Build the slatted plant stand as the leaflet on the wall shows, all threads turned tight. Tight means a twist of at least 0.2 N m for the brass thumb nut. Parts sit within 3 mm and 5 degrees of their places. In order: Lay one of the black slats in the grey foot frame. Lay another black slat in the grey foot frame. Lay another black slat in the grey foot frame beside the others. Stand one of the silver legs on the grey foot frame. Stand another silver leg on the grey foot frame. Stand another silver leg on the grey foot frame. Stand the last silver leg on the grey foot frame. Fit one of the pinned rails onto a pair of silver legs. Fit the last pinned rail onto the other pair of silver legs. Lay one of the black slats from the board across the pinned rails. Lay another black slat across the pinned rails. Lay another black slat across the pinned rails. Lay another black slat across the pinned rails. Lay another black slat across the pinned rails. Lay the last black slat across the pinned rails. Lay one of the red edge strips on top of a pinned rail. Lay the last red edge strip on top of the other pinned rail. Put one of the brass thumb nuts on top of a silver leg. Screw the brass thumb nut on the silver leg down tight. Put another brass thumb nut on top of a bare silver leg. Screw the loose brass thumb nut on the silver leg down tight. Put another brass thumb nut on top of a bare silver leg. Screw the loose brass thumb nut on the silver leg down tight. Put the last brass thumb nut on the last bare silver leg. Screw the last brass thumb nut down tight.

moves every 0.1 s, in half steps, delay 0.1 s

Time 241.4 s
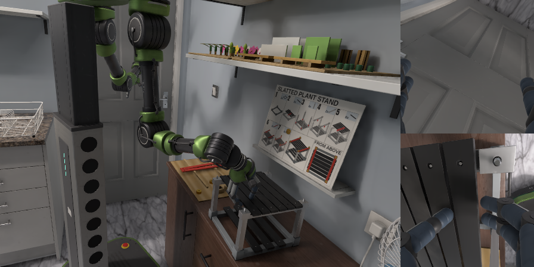C518 R544614437522597512409525468033t500474644i512524647m488524647e456578486 L381585737502588548426533442126t500575645i512426647m488426647e383554638

R499484498
R498470501500498500500t500502501i500498500m500498499
R494460520497486497500
R488460545496470495500t500503501m500498500
R478458578491450491500t500502499i500497499m500496499
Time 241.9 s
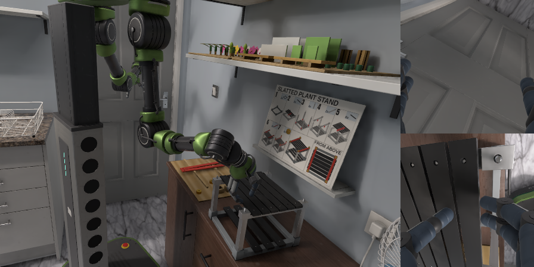C518 R543609439523597512410526464030t500475645i512523647m488523646e456578486 L381585737502588548426533442126t500575645i512426647m488426647e383554638

R472458603488434488500t500501500i500499500m500499500
R470460622484422485500
R470466628484418483500
R470478632483416481500
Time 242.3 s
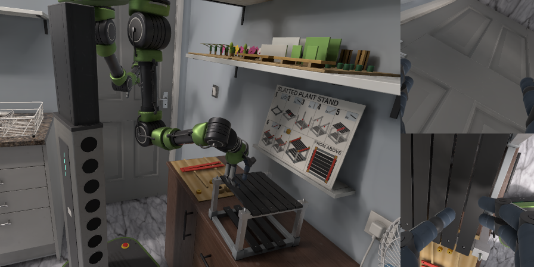C518 R540603454524596513428527436027t500477645i512521646m488521646e452578490 L381585737502588548426533442126t500575645i512426647m488426647e383554638

R470490632482414480500
R473506633483414477500
R475520632483414477500
R476536630482416475500
